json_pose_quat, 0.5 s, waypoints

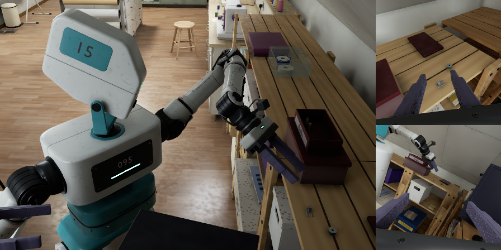R 237 -280 123, 50 86 -7, 84 -46 29, 128. L 515 309 115, 82 19 -55, 26 -96 6, 54. Camera 862 -406 730, -63 57 -53, 67 74 0
{"right": {"position": [0.237, -0.280, 0.123], "rotation": [0.249, -0.573, -0.455, -0.635], "gripper": 0.128}, "left": {"position": [0.515, 0.309, 0.115], "rotation": [0.036, -0.869, -0.130, -0.475], "gripper": 0.054}}

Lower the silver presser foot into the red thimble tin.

{"left": {"position": [0.551, 0.313, 0.073], "rotation": [0.110, -0.877, -0.244, -0.398]}}
